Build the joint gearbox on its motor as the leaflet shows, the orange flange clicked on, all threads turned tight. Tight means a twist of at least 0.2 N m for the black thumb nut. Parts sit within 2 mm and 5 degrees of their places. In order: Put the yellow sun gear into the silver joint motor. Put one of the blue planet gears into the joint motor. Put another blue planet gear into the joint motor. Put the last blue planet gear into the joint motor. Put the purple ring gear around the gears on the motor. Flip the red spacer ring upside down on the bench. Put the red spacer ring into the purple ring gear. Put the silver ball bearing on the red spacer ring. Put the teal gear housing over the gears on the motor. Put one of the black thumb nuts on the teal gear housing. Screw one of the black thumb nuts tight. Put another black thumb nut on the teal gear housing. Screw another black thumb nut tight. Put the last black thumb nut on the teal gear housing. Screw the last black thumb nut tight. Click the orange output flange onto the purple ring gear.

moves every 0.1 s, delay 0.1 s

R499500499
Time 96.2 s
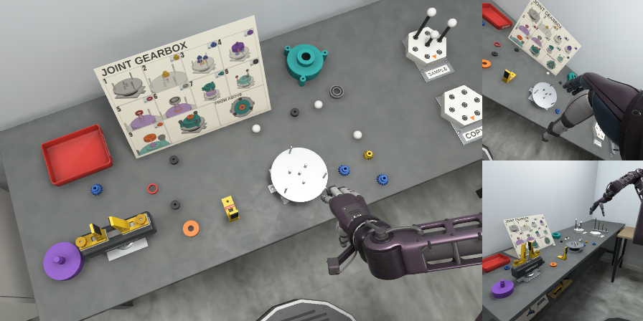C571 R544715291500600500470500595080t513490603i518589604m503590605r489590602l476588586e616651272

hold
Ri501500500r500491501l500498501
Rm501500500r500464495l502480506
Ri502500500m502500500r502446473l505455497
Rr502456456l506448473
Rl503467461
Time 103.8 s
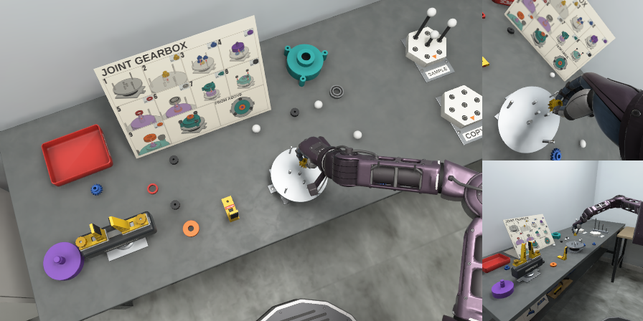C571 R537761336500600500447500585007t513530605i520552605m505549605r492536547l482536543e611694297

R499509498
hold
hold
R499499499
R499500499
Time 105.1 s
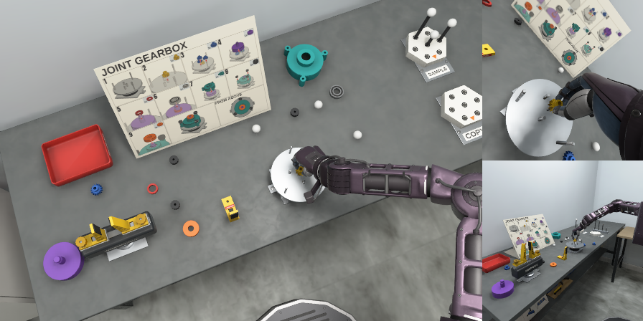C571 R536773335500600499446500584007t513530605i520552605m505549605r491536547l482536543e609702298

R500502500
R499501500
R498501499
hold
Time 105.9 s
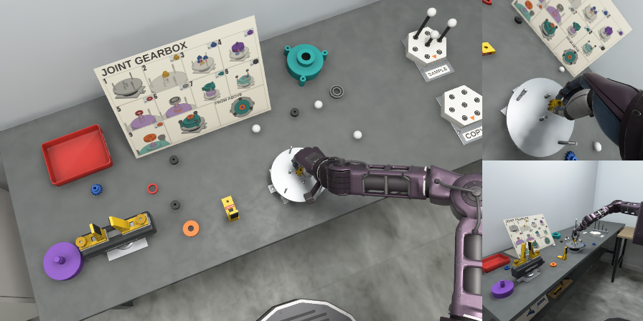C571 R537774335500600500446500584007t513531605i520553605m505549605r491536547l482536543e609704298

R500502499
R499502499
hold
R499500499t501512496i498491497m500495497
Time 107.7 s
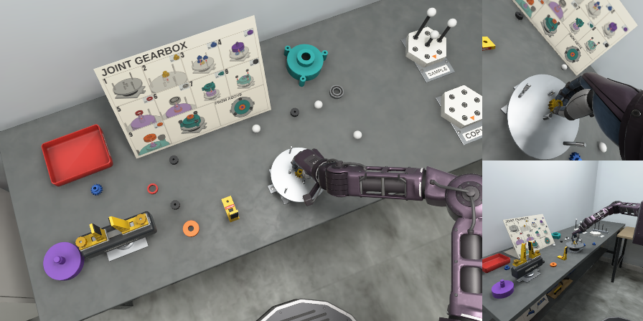C571 R537779335500600500446500584007t512530605i520552606m505549604r491536547l482536543e608706299

Rt499497500i500503500m500503500
R499499498t499495500i499505500m500505500
Rt500490499i500508499m500510500r500499503l500499503
Rt500493500i500504500m500506501l501498504
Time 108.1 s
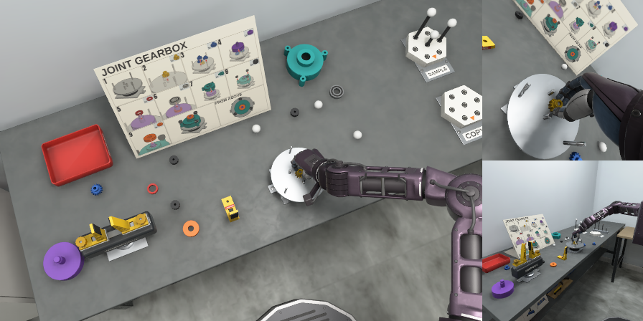C571 R537779335500600500446500584014t512527605i520555605m505552604r491536547l482536543e608706298

Rt501496500i501500500r500498506l500499503
R499498499t501498500i500498500r500499503l501499504
R499490499i500498500m501499500
R499480498t501495500i500502500m501503500r500500502l501499502
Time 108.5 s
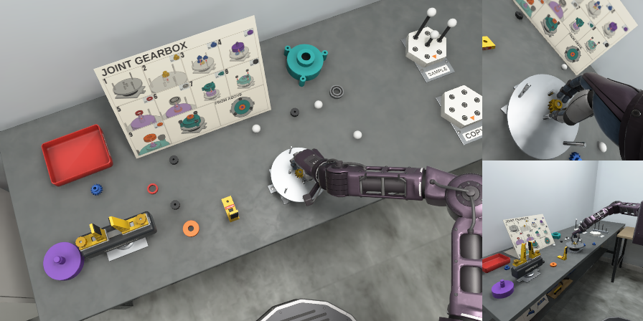C571 R537779335500600500446500584023t512522604i520558605m505558605r491534552l482534547e608706298

R501471499501498500500l500499502
R506467500501494500500t500498500l500500501
R521474503500492500500r500500502l500500501e524482492
R537485506499491500500e534486488
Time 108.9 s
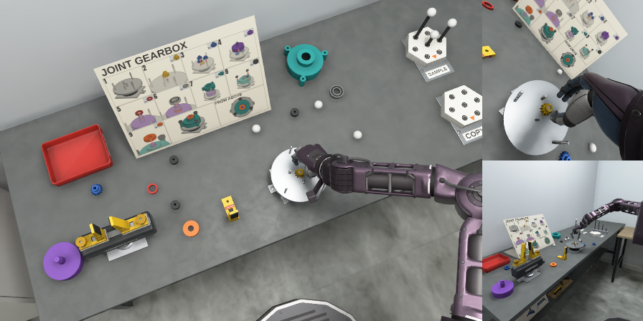C571 R537769336500600501443499582030t513518604i520560605m506561605r491534554l482533549e611700298

R548494509499490500500e540494485
R551500509500490500500e538497484
R548508509500490500500
R544517508500490499500
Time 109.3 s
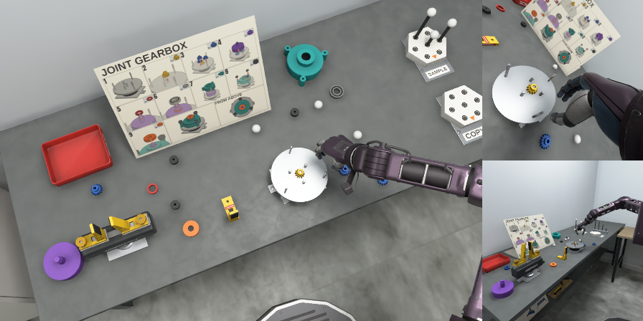C571 R555765339499600500433500574030t513518604i520560605m506561605r491534555l482533550e626696292

R532525506500490499500
R520529503501490500500
R508527501501493500500
R502522500500496500500
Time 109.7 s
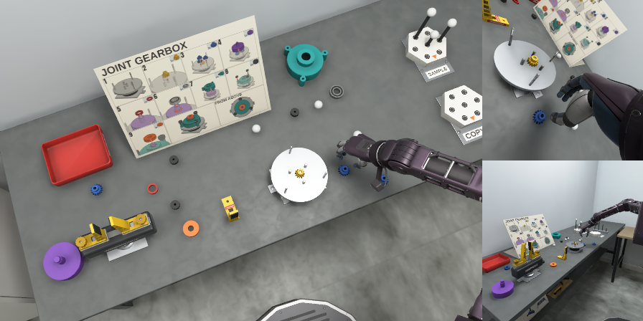C571 R568774342500600500423500564030t513518604i520560605m506561605r491534555l482533550e633702289

R499514499
hold
hold
hold
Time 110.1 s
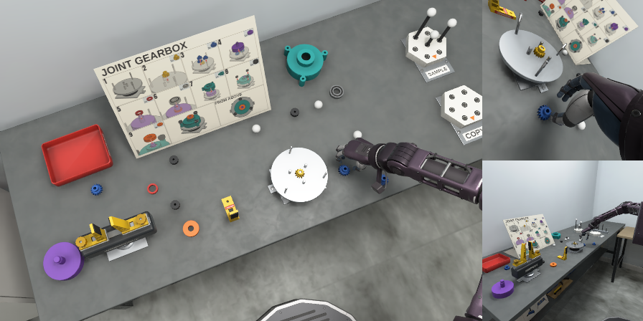C571 R569780342500600500421500561030t513518604i520560605m506561605r491534555l482533550e632706290

R501507498501497500500
R502515498500494500500
R502521498500494499500
R501520498500495500500t500505500i500495500m500495500
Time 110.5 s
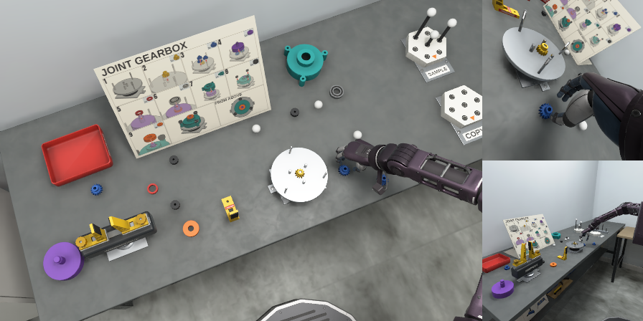C571 R570783342500600500418500558030t513518604i520560605m506561605r491534555l482533550e632708290

R500516498
R499512498t500505500i500495500m500495500
R499507499t500504500i500495500m500495500
R499504499t500504500i500495500m500495500
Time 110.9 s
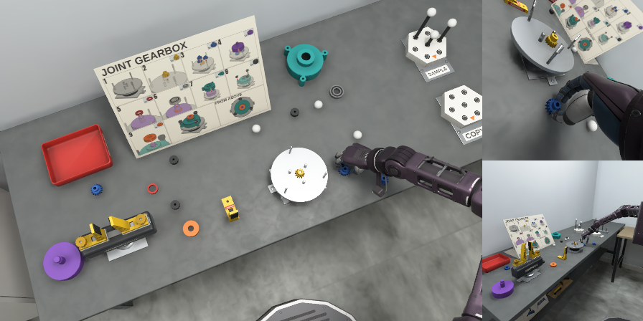C571 R570790342500600500416500554021t513523604i520556605m506556605r491534555l482533550e631713290

Rt500504500i500495500m500495500
Rt500504500i500495500m500495500
Rt500504500i500495500m500495500
Rt500499500m500499500
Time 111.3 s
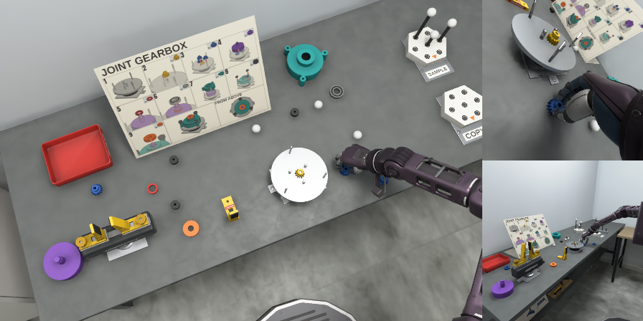C571 R570791342500600500416500554011t513526605i520550606m506551606r491534555l482533550e631714290

Rt500505499i499498499m500498499
Rt501511497i499497498m499497498r500500498l500500498
Rt501515495i499496498m499495497l501500498
Ri499495498r500500497
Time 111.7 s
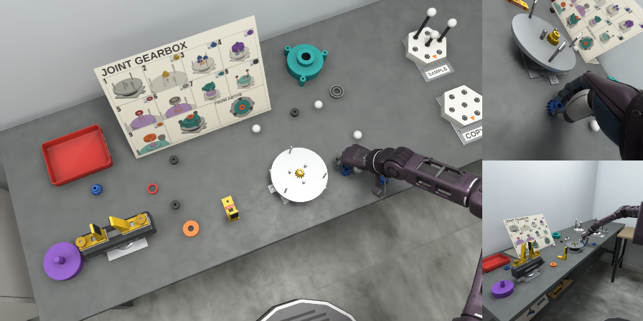C571 R570791342500600500416500554010t513527605i520549605m506549605r491534555l482533550e631714290

R499498499t501512496i498493498m500494498l501501498
R499490499i498492498r500500498e501490500
R499479499500499499500r500500498l500500498e504487499
R499468499500494499500e507486497
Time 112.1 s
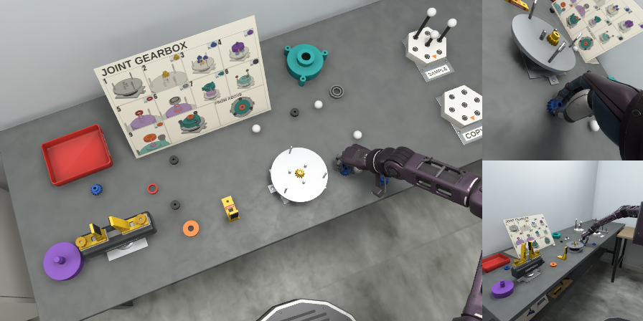C571 R570790342500600500416500554008t513529604i520550606m505549606r492534552l482534547e631713290

R499460498500488499500m500493497r500500498l500500498
R497452498500483500500
R494448497499481500500r500501498l500501498
R491446496499481499500
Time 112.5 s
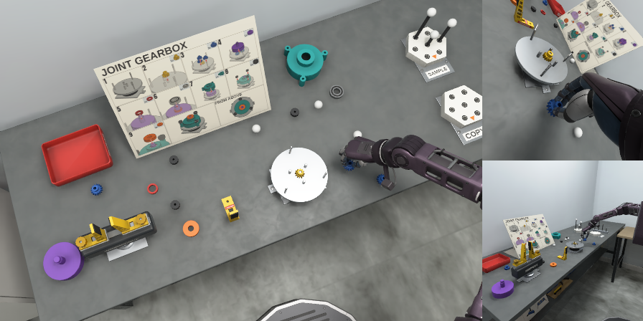C571 R570775342501600500409501542008t513528604i520549606m506549606r492534550l482534545e634707289

R486445494499481499500e491480505
R478449491500480499500m499494497r500501499l500501499
R469455488500480499500
R460471484499481499500
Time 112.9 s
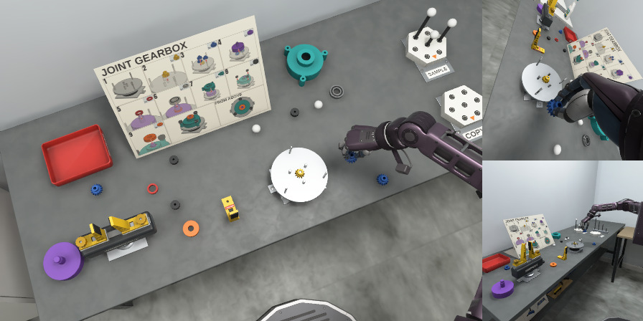C571 R564754340502600500401502516008t513528604i520549606m505549606r492535548l482535544e631700290

R453487481499481499500
R452506480500481499500r500501499e464502515
R456519482500481499500e464507513
R469529488500481499500
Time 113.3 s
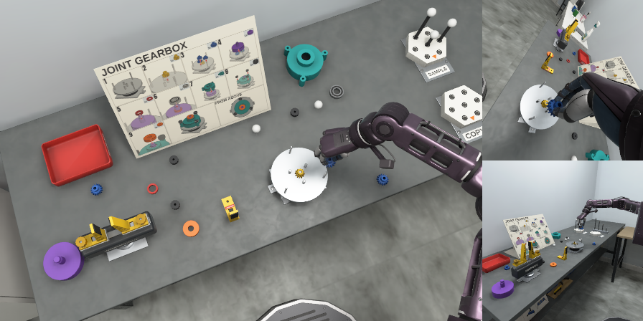C571 R547748333503600500401503489008t513528604i520549606m505549605r492535548l482535543e619698295

R482533492500482500500
R492531496500486500500
R497525497500491500500
R499515498
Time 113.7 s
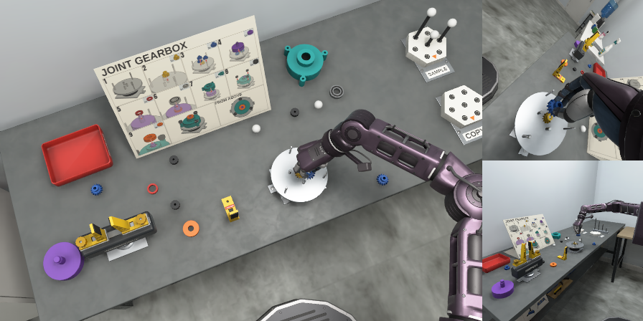C571 R539760329504600500406504466008t513528604i520549606m505549605r492536547l482535543e608706298

R499505499501499500500
hold
hold
hold
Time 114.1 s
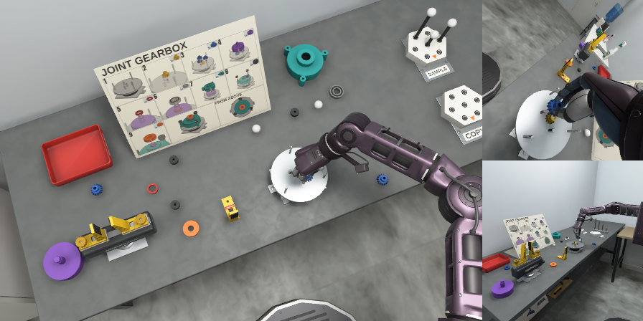C571 R539764329504600501407504462008t513528604i520549606m505549605r492536547l482535543e607708299

R499508499499501500500
R499516499497501499500
R499519500497501499500
R499516500
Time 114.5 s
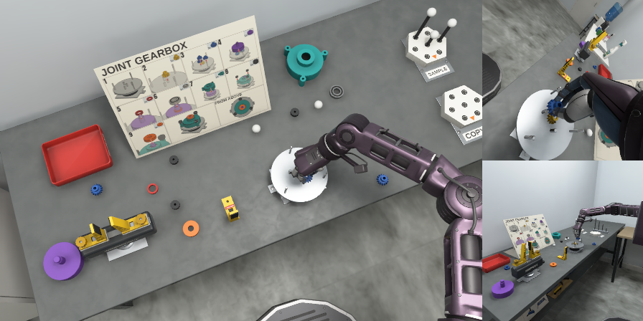C571 R538767329504600499407504463008t513528604i520549606m505549605r492536547l482535543e606710299

R500513499
R500510498e500502499
R499506498
R499503499
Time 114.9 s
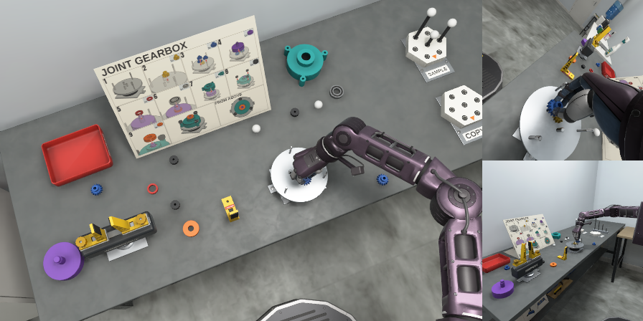C571 R539773330505600498407504463008t513528604i520549606m505549605r492536547l482535543e605713299

R499502500t500511496i498492496m500495498
R499501500
R499501499
R499500498
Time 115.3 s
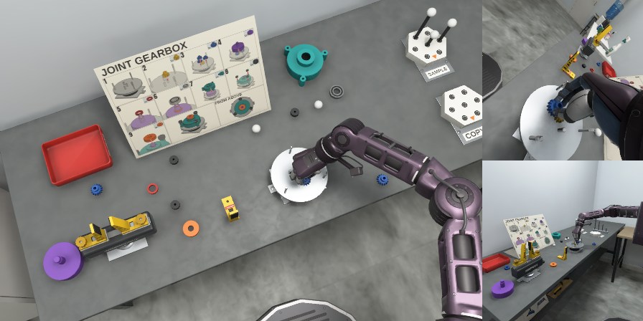C571 R538774330505600498407504463008t512527604i520548605m505549605r492536547l482535543e604714299

R500500497
R501500498
R501501499
R501501500t502513496i499493498
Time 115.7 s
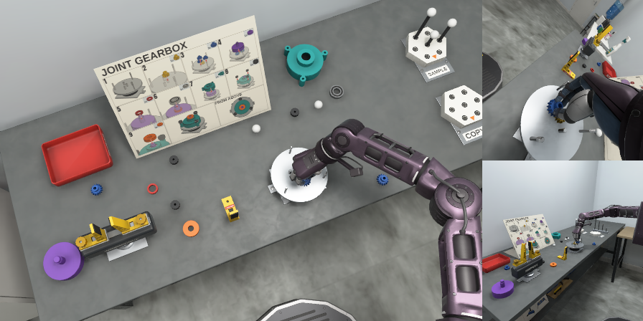C571 R538774329505600498407504464008t511527604i519548605m505549605r492536547l482535543e604714299

R500502500
R499502499
hold
hold
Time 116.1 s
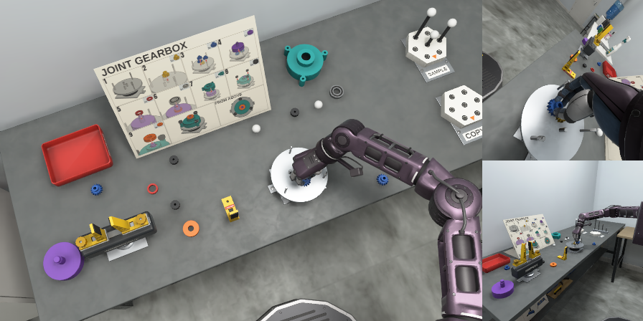C571 R538775330505600498407504463008t511528604i520548605m505549605r492536547l482535543e604714299

hold
R499501499
R499502499t503512497
R500503499
R500503499
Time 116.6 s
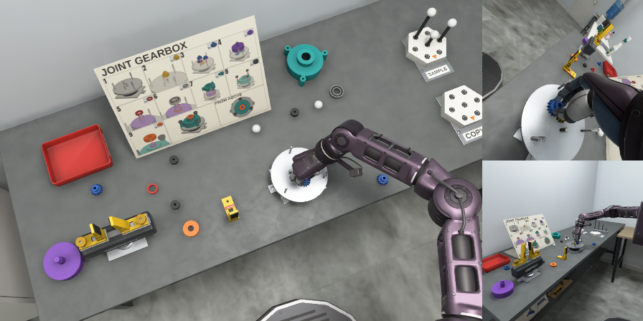C571 R538776330505600498407504463008t512528604i520548605m505549605r492536547l482535543e604715299

R500503499
R499503499
R499504499
R499504499
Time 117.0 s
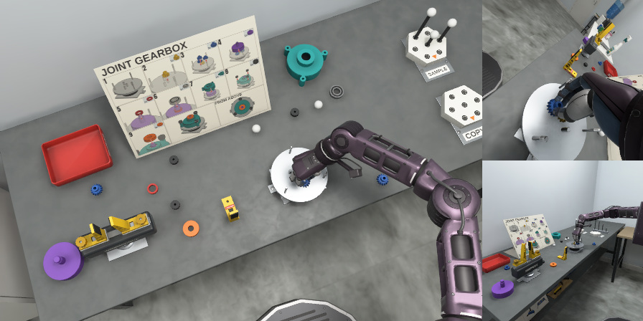C571 R538777330505600498407504463008t512528605i520549605m505549605r492536547l482535543e604716299

R500503499
R500502499
hold
hold
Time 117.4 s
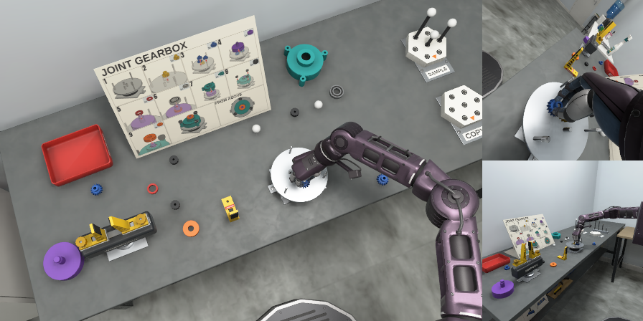C571 R538779330505600498407504463008t513528605i520549605m505549605r492536547l482535543e604716299

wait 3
R500500499
hold
hold
Rt500506498i499496499m500498499
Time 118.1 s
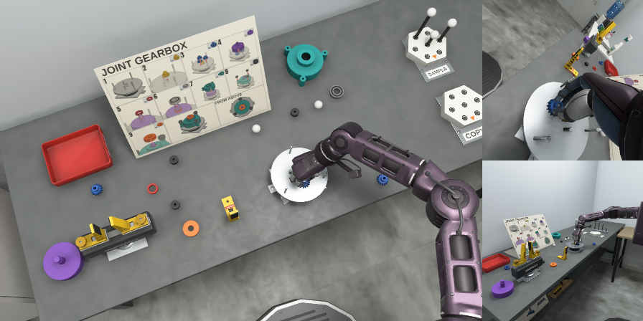C571 R538779330505600498407504463008t513528605i520549605m505548605r492536547l482535543e604717299

Rt500501500i500500501m500499500
Rt500498500i500502500m500502500
Rt500496500i500504500m500504500
Rt500493500i500509499m500509500r500500501l500500501
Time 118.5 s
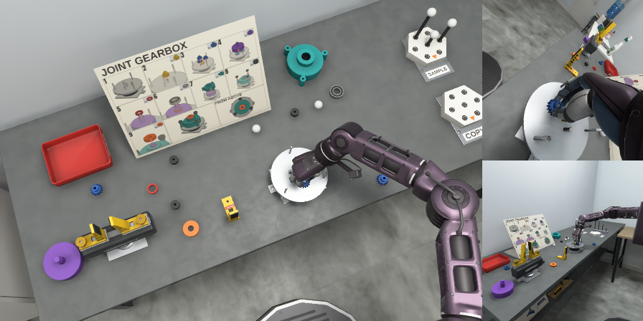C571 R539779330505600498407504464011t512526605i520550606m505550605r492536547l482535543e604716299

Rt500494500i500509499m500510500r500497503l500500503
Rt500497500i500509499m501509500r500498505l500499503
Ri500503500r500499503l501498505
R499494498i500499500m500501500r500500502l501498503
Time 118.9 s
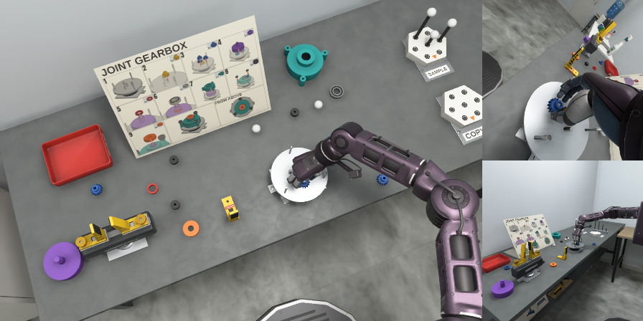C571 R539779330505600498407504464027t512520605i520560605m505560605r492534551l481535546e604717299

R499485498m500498500r500500502
R500474499500503500500t500498499i500501500m500500501l500500501
R502465499500509501500m500501500r500500502l500500502e516477499
R513465500501513501500t500498500m500501500r500500502
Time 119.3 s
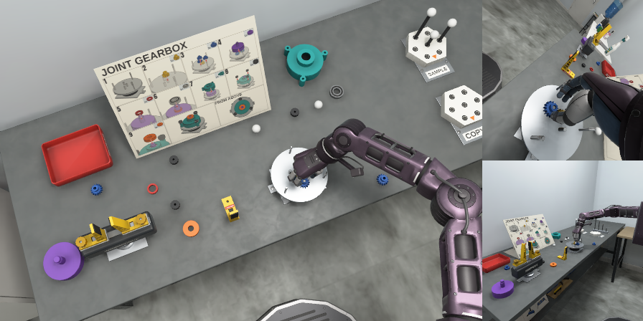C571 R539772330505600498406504466027t512520604i520559605m505560606r492534553l482533549e605714299

R531473502501516501500
R546483504500517501500r500500502
R553492505500517501500
R555498505500516500500
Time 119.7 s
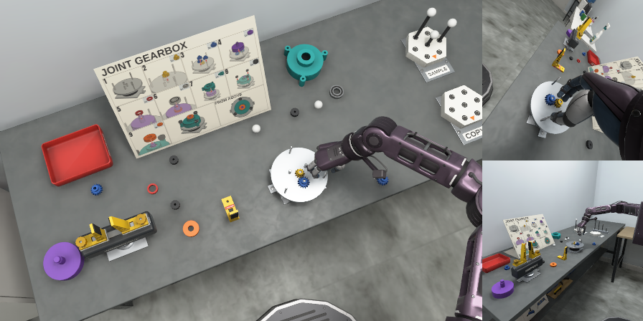C571 R552763331502600498401502488030t512518605i520561605m505561605r492534555l482533550e620706295

R555500504500516500500
R554502504501516500500
R554504505501517501500
R553510504501517501500
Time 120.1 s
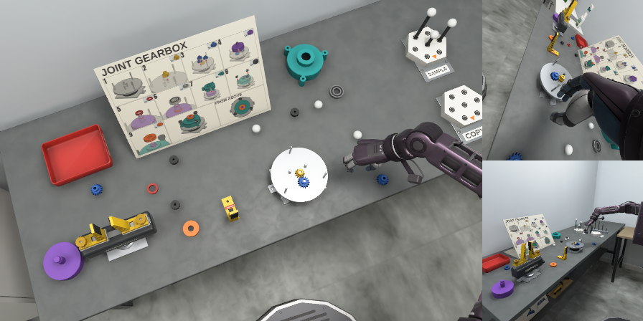C571 R574763334501600499401502511030t512518605i520561605m505561605r492534556l482533550e638706287

R550516505501517500500e526500478
R541523503501517500500e518501484
R528529502501517500500
R516530500501514500500
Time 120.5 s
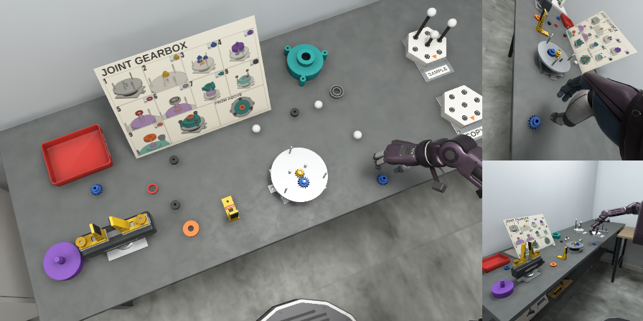C571 R593770336500600499406500534030t512518605i520561605m505561605r492534556l482533550e648707278

R507527500501509499500
R501519500500505500500
R499509499500502500500
R499502499
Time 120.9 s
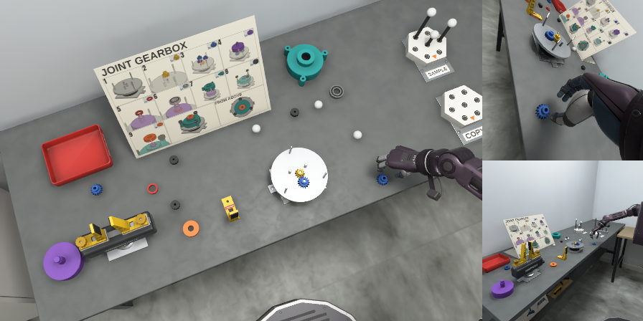C571 R596780336500600500411500545030t512518605i520561605m505561605r492534556l482533550e650711276

hold
hold
R499508498500499500500
R500516497500498500500
R500520497500498500500
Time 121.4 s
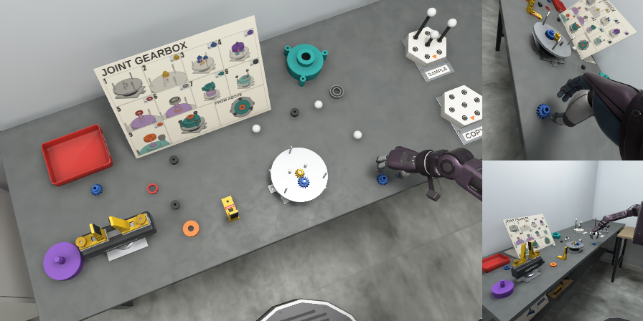C571 R596781336500600500411500545030t512518605i520561605m505561605r492534556l482533550e650711276

R500519497500498500500t500506500i500496500m500495500
R500517498
R499512498i500496500m500495500
R499507499t500505500i500496500m500495500
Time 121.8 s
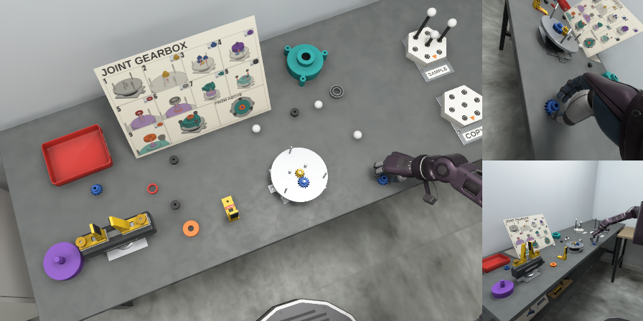C571 R597789335500600499410500543023t512522605i520558605m505557605r492534556l482533550e648715277

R499503499t500504500i500496500m500495500
Rt500505500i500496500m500495500
R499500499t500505500i500496500m500495500
Rt500505500i500496500m500495500
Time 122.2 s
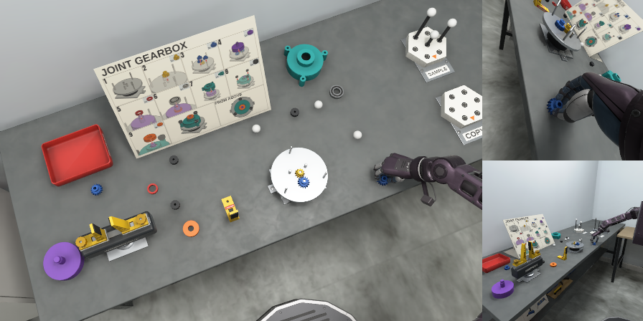C571 R596791335500600500409500543012t512527605i520553605m505552605r492534556l482533550e648716277

Rt500500499i500495500m500500499
Rt501506498i499499499m500497498r500500499
Rt501511497i499498499m500496498r500500498l500500498
Rt501515495i499497498m500494498r500500497
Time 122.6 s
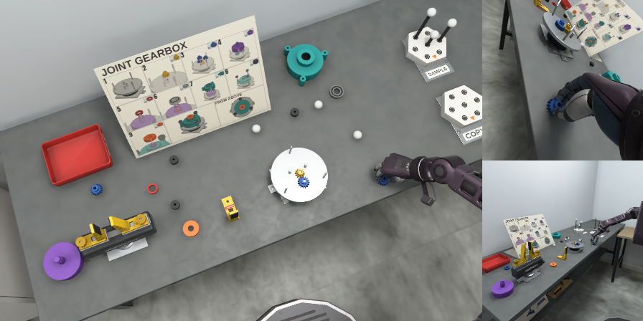C571 R596791335500600500409500543010t512527605i521551606m505550605r492534556l482533550e648716277

R499494499t501513496i499495498l501500498
R499484499i499494498m499493497r500500498l501500498
R499472500501504500500i498493498r500500498e508484494
R498462499500510500500r500500498l500500498e510478492
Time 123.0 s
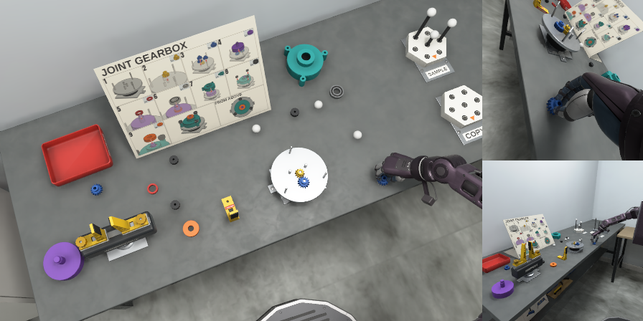C571 R596789335500600500410500543008t513530604i520552605m505550605r492534553l483533548e648715277

R495454499500515500500
R491449499500518500500r500500498l500500498
R485447499500519500500
R478447500500520500500
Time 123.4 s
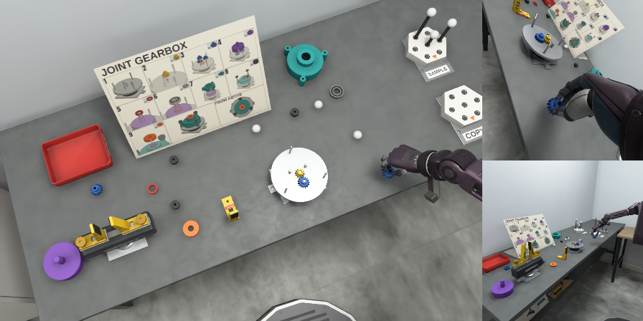C571 R595772335500600500419500558008t513530604i520552605m505549605r492534551l482533546e652706273

R469451501500520500500m500495498r500501498l500501498
R460459501499520500500e482478517
R451468501499520500500
R446478501500520500500
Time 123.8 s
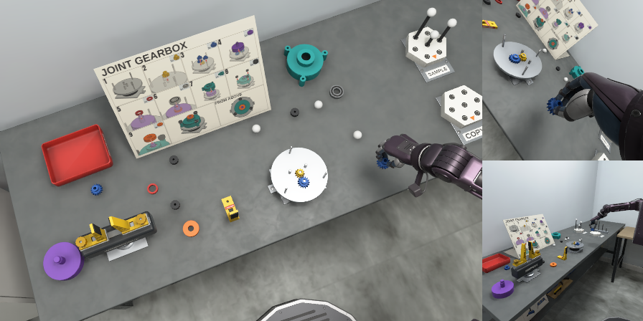C571 R584753336500600500437500578008t513530604i520552605m505549605r492534548l482534544e650699276

R443487501500520500500t500511496r499501499l500501499
R441494501500520500500
R440499502500520500500e443488530
R441504501500520500500e439492526
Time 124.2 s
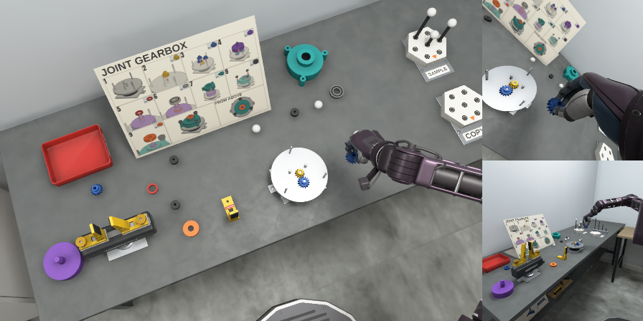C571 R562746336501600500461500592008t512530604i520552605m505549605r492535547l482535543e632692288

R443509501501520500500e436497522
R445516500501520501500e433501517
R454522500501520501500e438500510
R466528499500520500500e444502505
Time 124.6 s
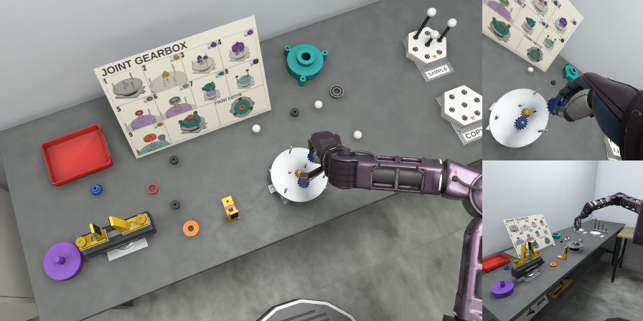C571 R539750337500600500488500599008t512530604i520552605m505549605r491535547l482535542e606690297

R480529500500517500500e458506502
R491527499501512500500e474509501
R497520499501506500500
R499509499
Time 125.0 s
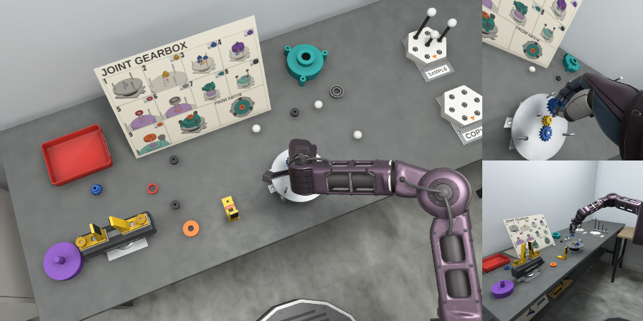C571 R529762337500600500511500599008t512530604i520552605m505549605r491535547l482535542e588692298

hold
hold
hold
hold
R501508497499496502500t499511497r500501500
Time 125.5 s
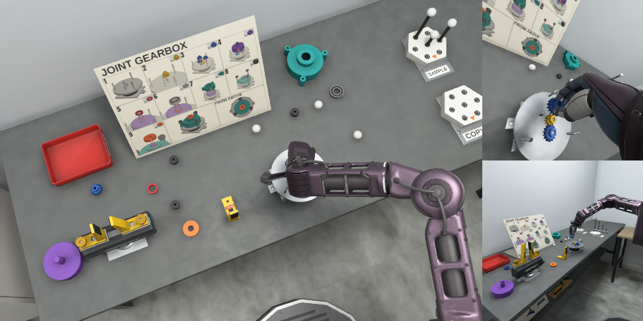C571 R529764337500600500513500599008t512530604i520552605m505549605r491535547l482535542e587693298

R502516496499492503500
R502519496499493502500
R500516497
R499513498500499500500
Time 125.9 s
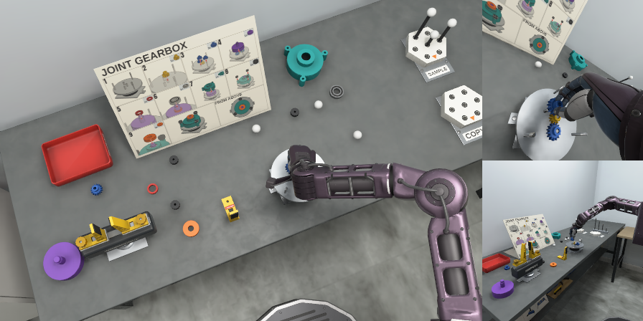C571 R530770336498600498505502600008t511530605i519551605m505549605r491536547l482535542e590697299

R499510498
R500507499t502511496
R500504499
hold
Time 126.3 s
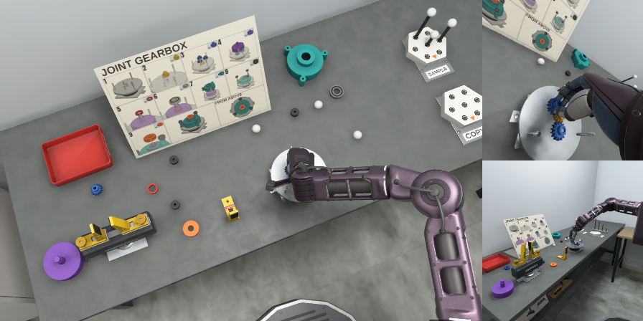C571 R530774336498600498504502600008t511530605i519551605m505549605r491536547l482535542e590700299

R499500500
R499500499
R498500498
R499500497
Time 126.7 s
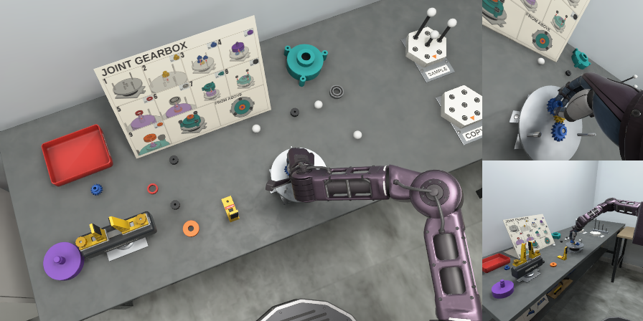C571 R530774336498600498504502600008t511530604i519551605m505549605r491536547l482535542e590700299

R500500498
R501501498
R501501499
R500502499
